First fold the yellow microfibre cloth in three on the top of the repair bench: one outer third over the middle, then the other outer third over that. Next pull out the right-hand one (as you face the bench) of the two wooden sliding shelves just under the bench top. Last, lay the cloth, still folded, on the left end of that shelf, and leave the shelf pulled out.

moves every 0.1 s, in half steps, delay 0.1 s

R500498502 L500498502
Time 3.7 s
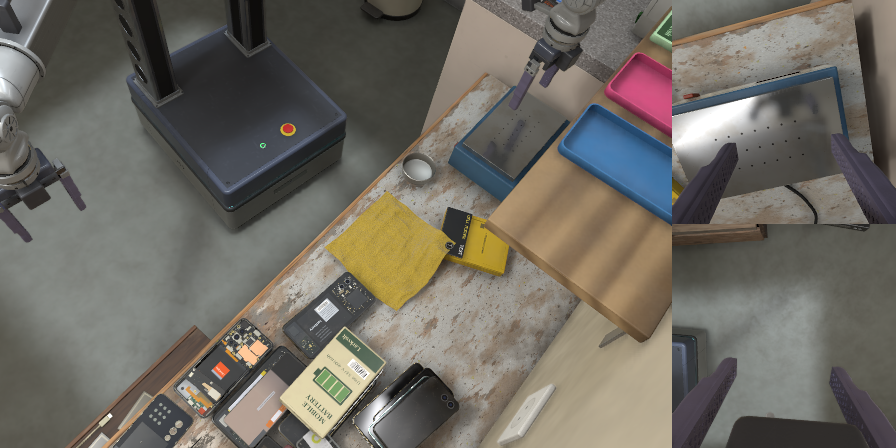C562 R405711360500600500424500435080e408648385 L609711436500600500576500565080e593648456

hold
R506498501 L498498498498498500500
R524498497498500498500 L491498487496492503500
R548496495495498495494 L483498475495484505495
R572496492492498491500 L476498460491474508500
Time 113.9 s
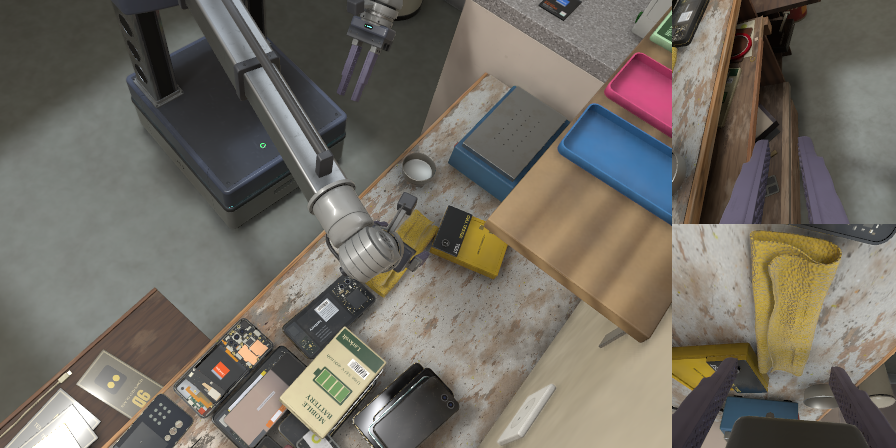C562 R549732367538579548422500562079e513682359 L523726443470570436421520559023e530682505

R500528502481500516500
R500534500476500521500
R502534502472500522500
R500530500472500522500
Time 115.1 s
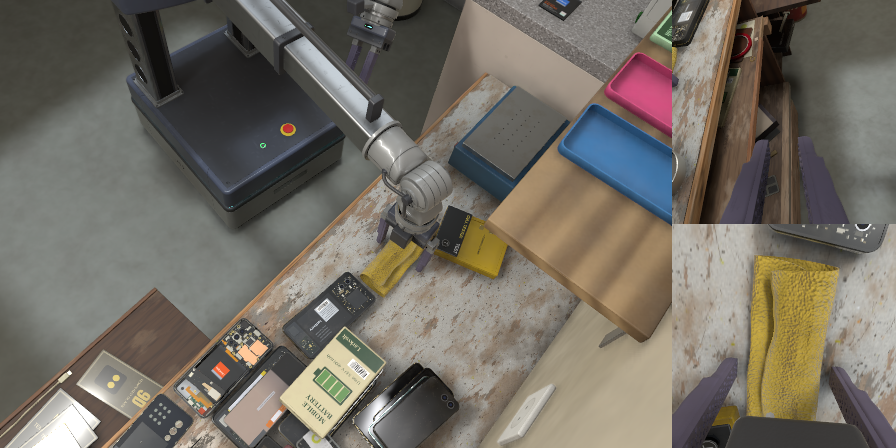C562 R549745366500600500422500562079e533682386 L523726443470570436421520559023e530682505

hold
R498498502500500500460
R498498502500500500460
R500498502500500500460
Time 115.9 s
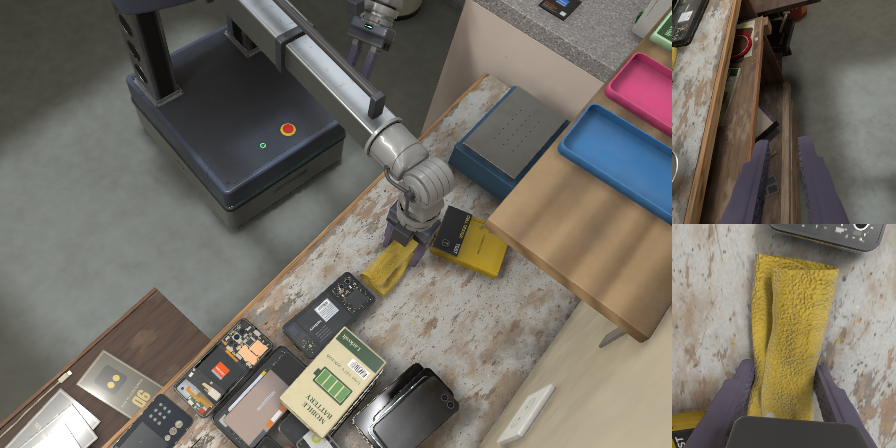C562 R549745366500600499422500562041e533682386 L523726443470570436421520559023e530682505

R498498502500500500490
R498498502500500500490
R500498500500500500490
R500498500500500500490
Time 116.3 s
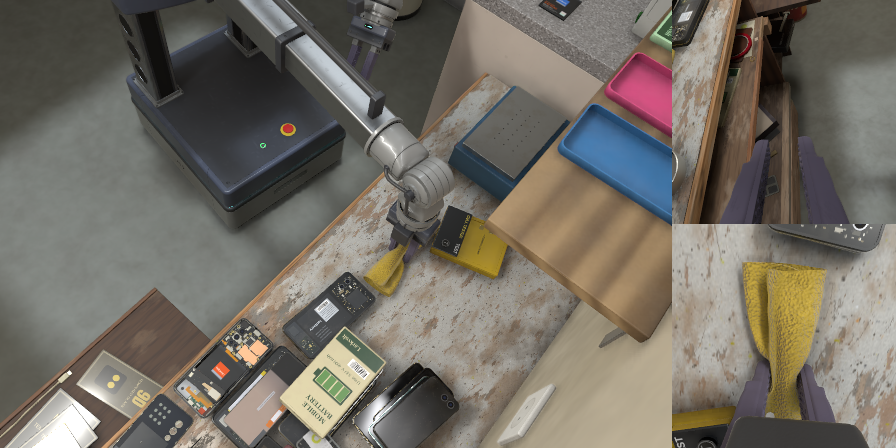C562 R549745367500600500422500562019e533682387 L523726443470570436421520559023e530682505

R500498500500500500491
R498498502500500500494
hold
R500498500
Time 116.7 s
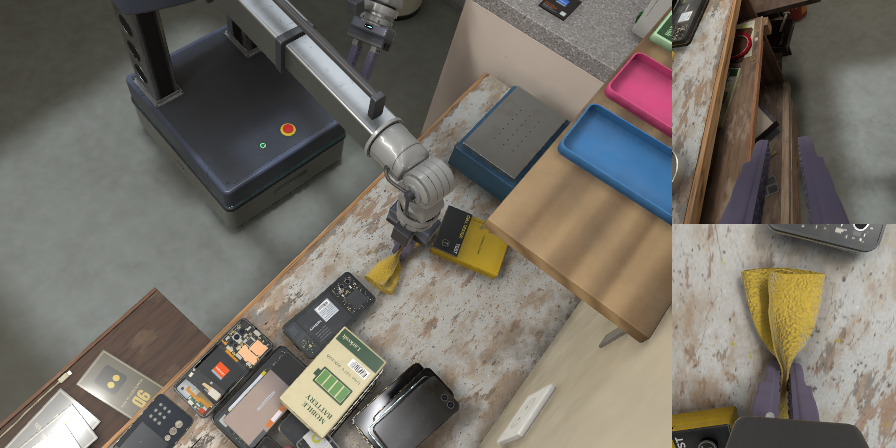C562 R549745367500600500422500562006e533682386 L523726443470570436421520559023e530682505

hold
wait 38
R498498502
hold
hold
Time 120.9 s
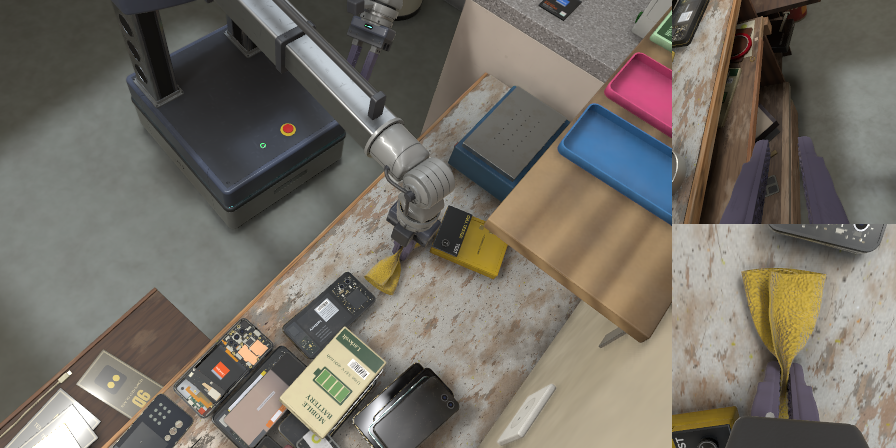C562 R549745367500600500422500562006e533682386 L523726443470570436421520559023e530682505

hold
R498494500 L500494500
R498482502e500484500 L500482500e500484500
R500464502e500468500 L500466502e500468500
R500448502e502456500 L500450502e500456502
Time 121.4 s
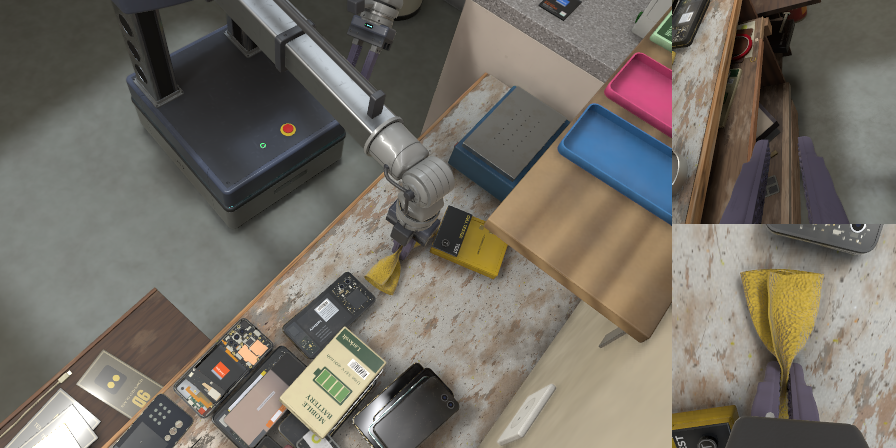C562 R549744367500600500422500562006e533681387 L523725442470570436421520559023e530681505

R500440500e502454498 L498440502e501454506
R500438500e500454498 L498438500e501454506
R500438500e500454498 L500442500e501454504
R498440500e500454500 L500448500e500454500
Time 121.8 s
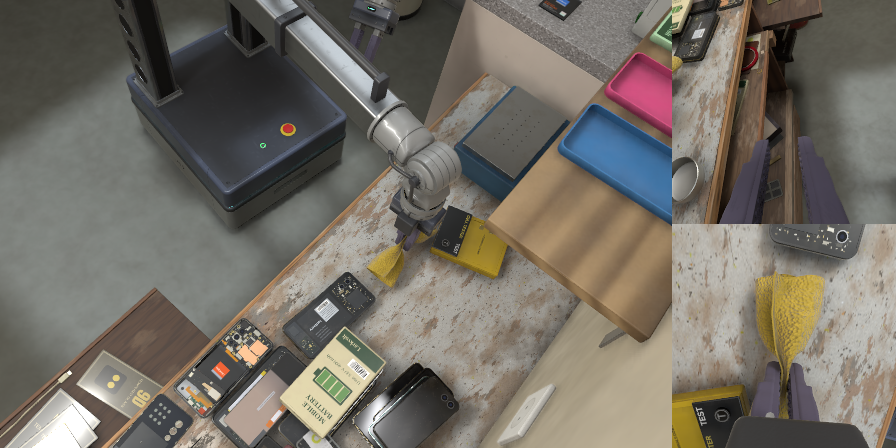C562 R549734367500600500422500562006e533671386 L523714443469569435421520558023e530671505

R498444500e500454500 L500452502e500454498
R500456502e500460500 L498464502e497460495
L498480500
hold
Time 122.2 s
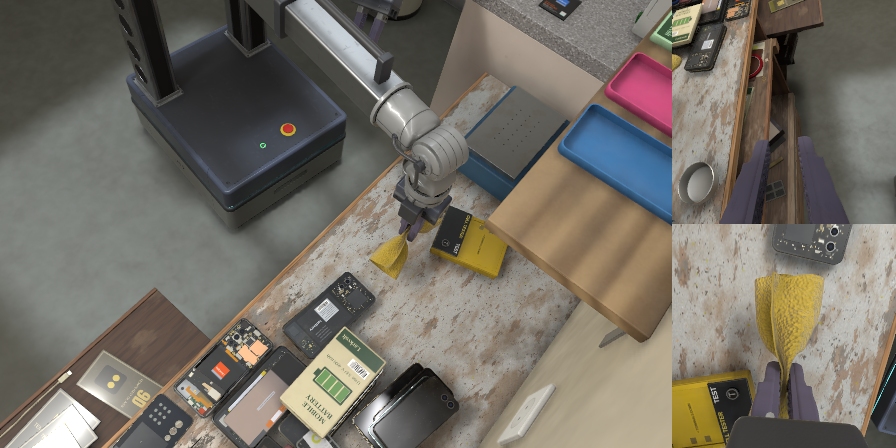C562 R549723367500600500422500562006e533660387 L523705443470570436421520559023e530660505

hold
hold
L500498502
R496496501
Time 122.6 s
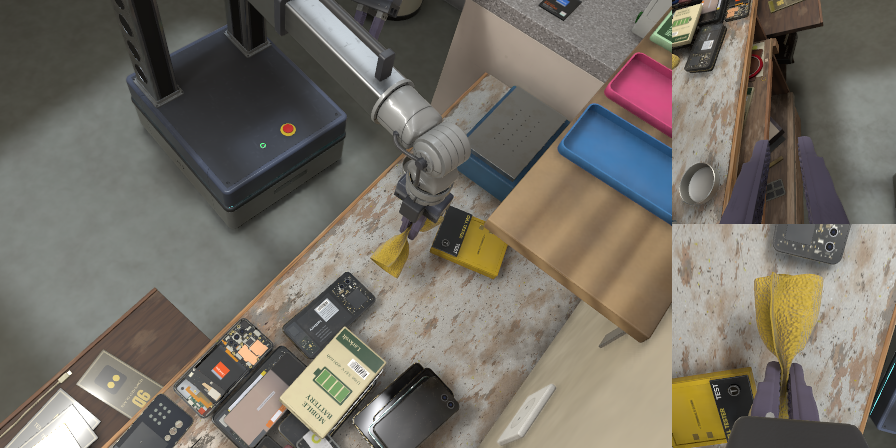C562 R549724367500600500422500562006e533661387 L523705442470570436421520559023e530661505

R485496497500496500500
R468496494500490500500
R449496490500484500500
R434496485500480500500
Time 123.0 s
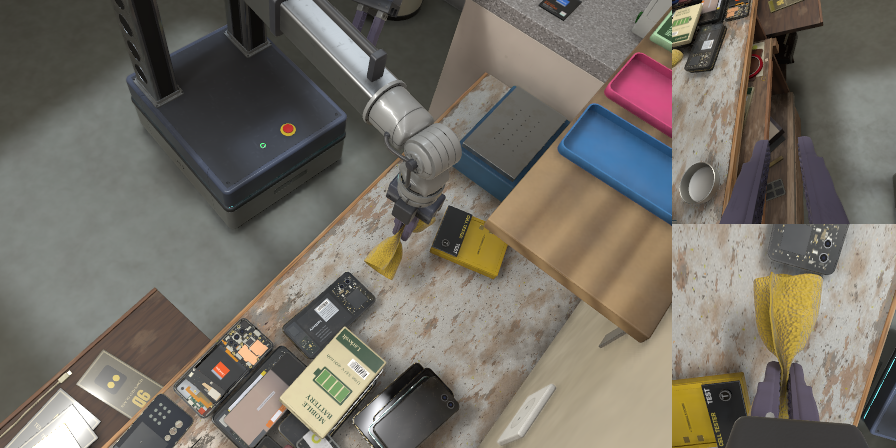C562 R543724365500600500418500557006e528661386 L523705443470570436421520559023e530661505

R414496478500474500500
R401496475500468500500
R396496468500464502500
R400496461500462502500
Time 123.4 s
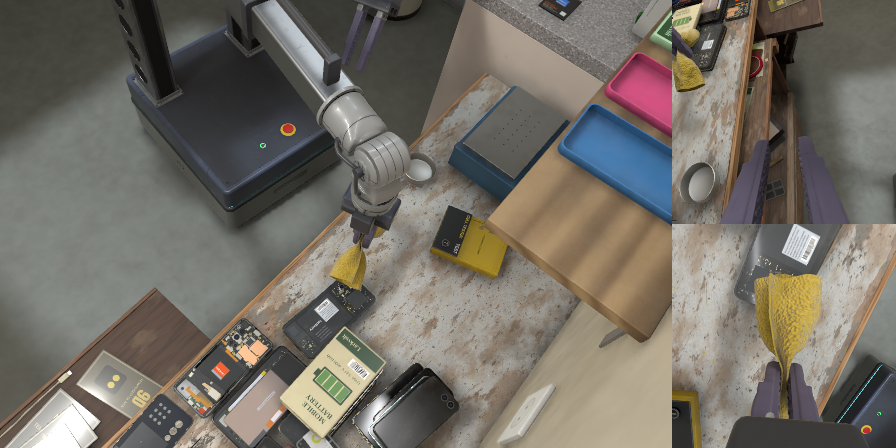C562 R523724360500600500407500537006e510661381 L523705443470570436421520559023e530661505

R407498451500462500500
R409498445500462500500
R413496440500462500500
R416496437500462502500
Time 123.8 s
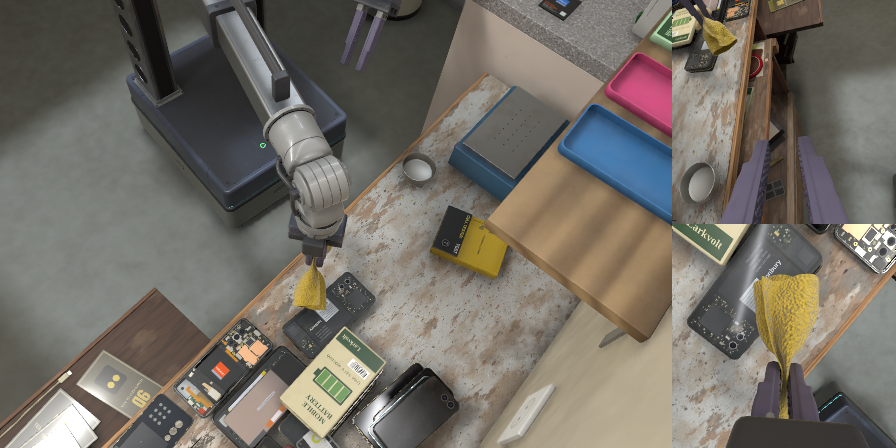C562 R504724348500600500401500510006e493661371 L523705443470570436421520559023e530661505

R420496436498462502490
R422496436498462500500
R422496438500460500500
R422496444500460500500
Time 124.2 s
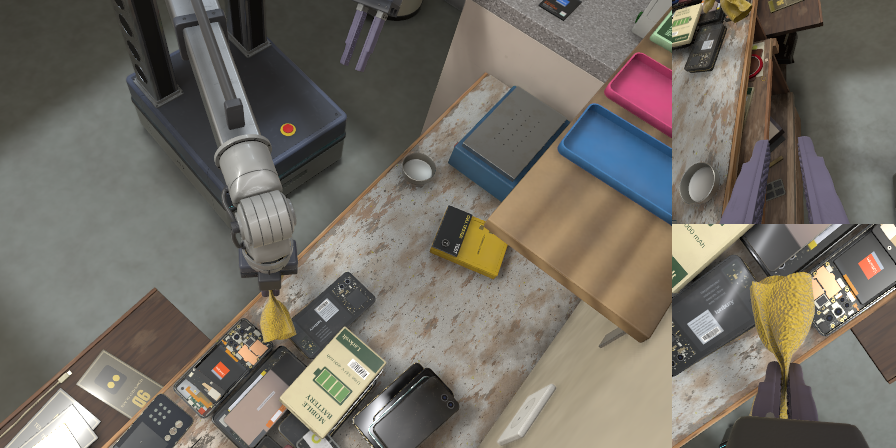C562 R489724336500600500401500486005e482661362 L523705443470570436421520559023e530661505

R419496453498462500500
R415496462498462500500
R411496475500460502500
R408496488500460502500
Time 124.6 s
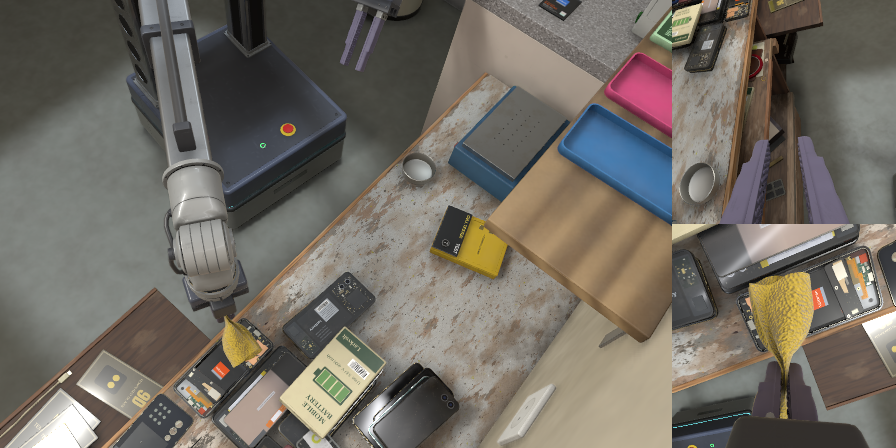C562 R468724326500600500411500455005e463661350 L523705443470570436421520559023e530661505

R405496505500462500500
R401496516500462500500
R413496522500466500500
R427496521498472502500
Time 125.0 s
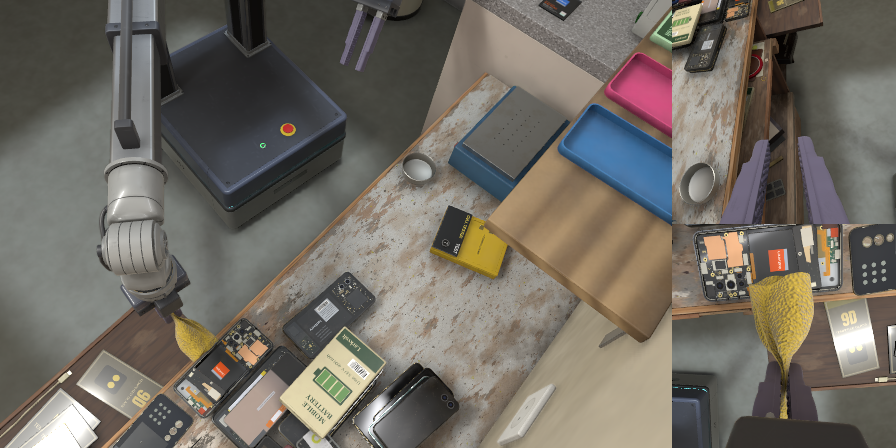C562 R451724327500600500424500435005e449661352 L523705443470570436421520559023e530661505

R446496517498478502500
R462496512500484500500
R481496506
hold
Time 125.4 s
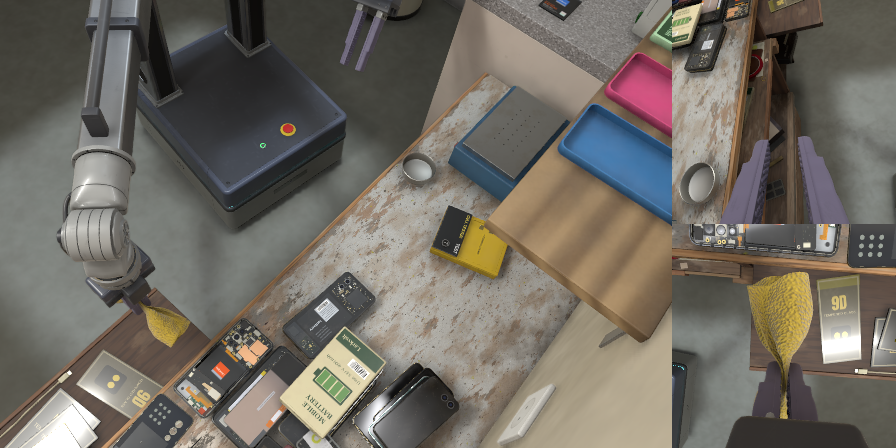C562 R440724330500600500434500425005e439661356 L523705443470570436421520559023e530661505

hold
hold
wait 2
R500498502 L500500502
R500506502e500508500 L500508502e500508500
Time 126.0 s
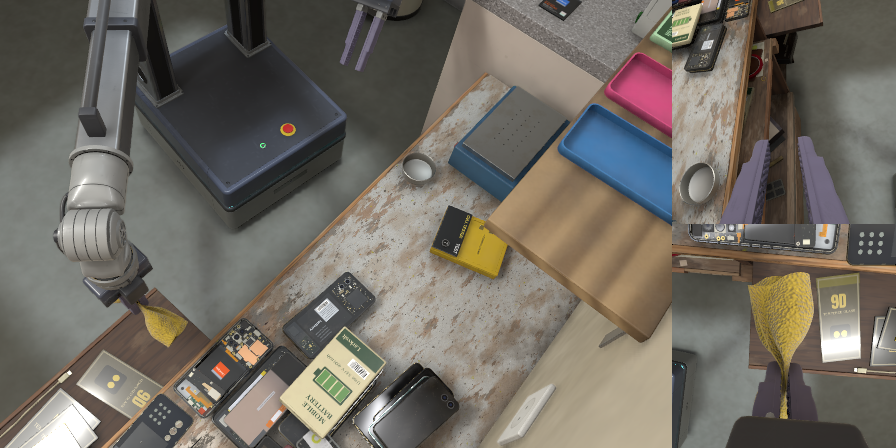C562 R440724330500600500434500425005e438661356 L523705443470570436421520559023e530661505

R500518502e500520498 L500518502e500520500
R500530500e500532498 L502530500e500532500
R500540500e500540498 L502540500e500540498
R500550500e500544498 L500552502e499544496
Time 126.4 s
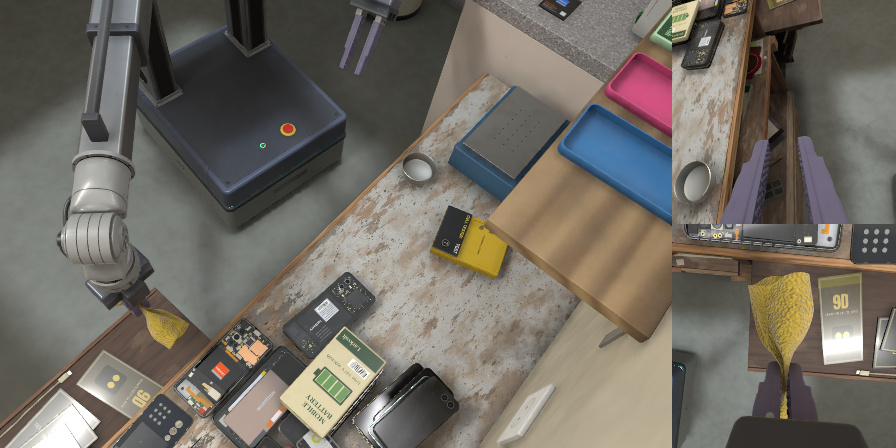C562 R440727330500600500434500425005e438665356 L523709443470570436421520559023e530665505

R500556502e500546500 L500556502e497546495
R500554502e500544500 L500554502e499544496
R500556502e500546500 L500552502e499546496
R502554502e500544500 L500548502e500544498
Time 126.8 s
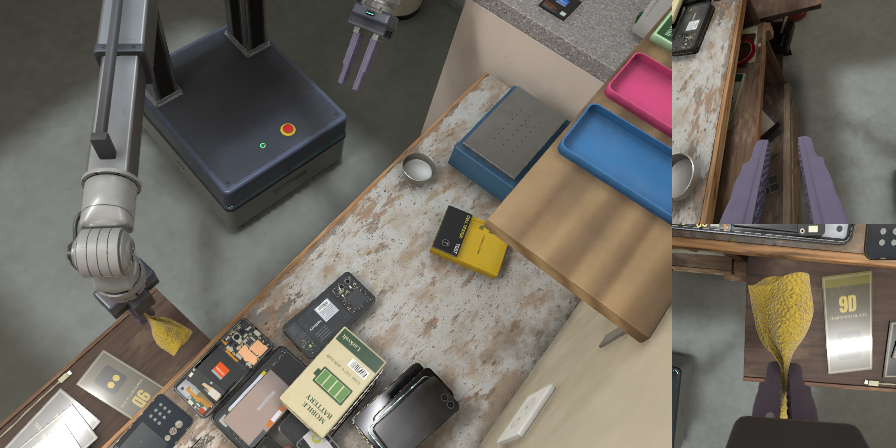C562 R439739330500600500434500425005e438677356 L523721443470572437422519559023e530677504

R502556502e500544500 L500550502e500544498
R500556502e500544500 L500550502e500544498
R500554500e500544498 L500550500e500544498
R500556500e500544498 L500550500e500544498
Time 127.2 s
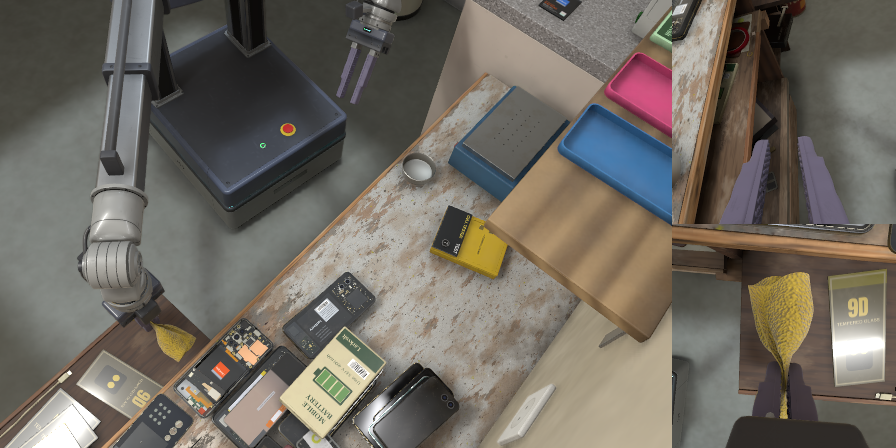C562 R440747330500600500434500425005e438685356 L523730443470572437422519559023e530685504

R500554502e500544500 L500550502e500544498
R500554502e500544500 L500548502e500544500
R500556502e500546500 L502550502e500546498
R500556500e500546498 L502550500e500546498
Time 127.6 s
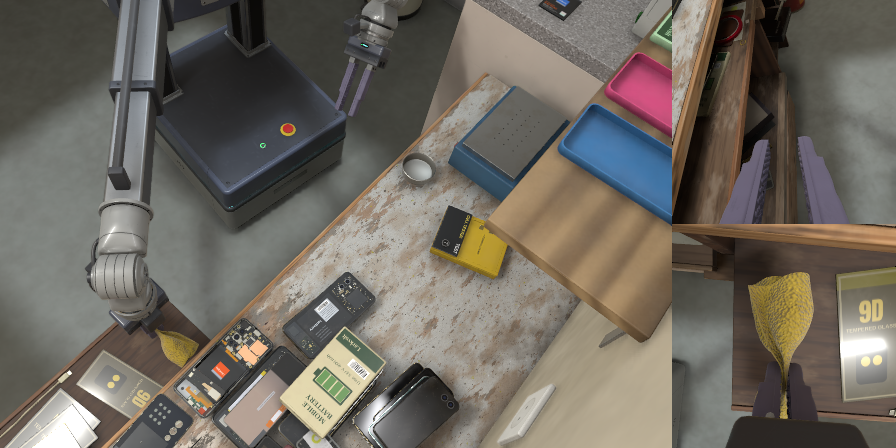C562 R440757330500600500434500425005e438694356 L523739443470572437422519559023e530694504

R500554500e500544498 L500550502e500544498
R500552500e500544498 L500548502e500544500
R500546502e500544500 L500540502e501544504
R500534502e500536500 L500528500e501536504
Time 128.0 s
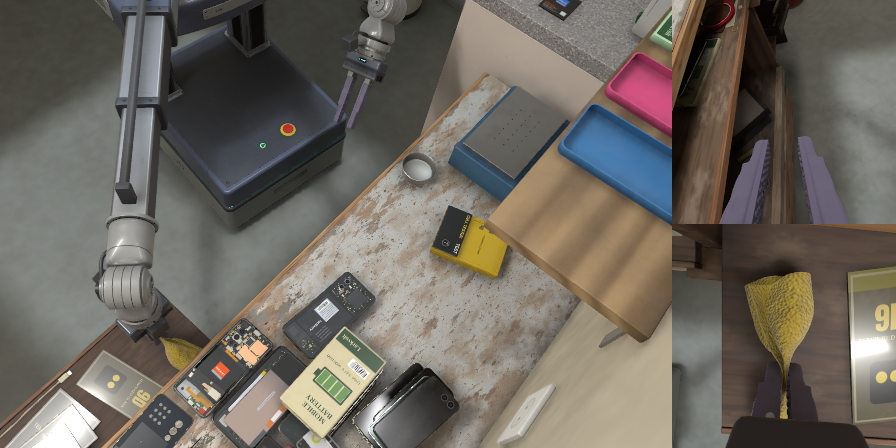C562 R440767330500600500434500425005e438705355 L523750443470572437422519559023e530705504

R502516502e500520500 L500516502e500520502
hold
hold
hold
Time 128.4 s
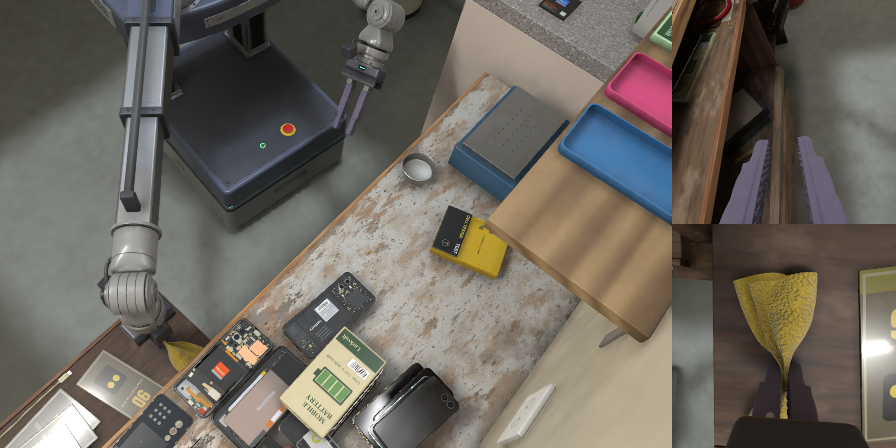C562 R440772330500600500434500425005e438709356 L523754443470570436421520559023e530709505

hold
R504498497
R505498495500500500540
R505498497500500500540
R502498500500500500540
